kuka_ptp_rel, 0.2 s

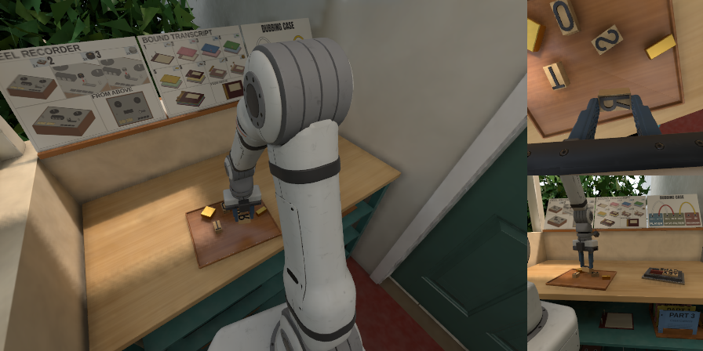R joints -5 17 129 1 33 11, 452 37 89, 0 1 -100, -11 -99 -1, 41. Torso joints 518. Base. Camera 2 123 695, 69 -24 -68, -33 -94 0

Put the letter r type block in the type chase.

PTP_REL {A1 6.90, A2 2.29, A3 -3.99, A4 0.08, A5 1.86, A6 6.38}
GRIP(34.7)
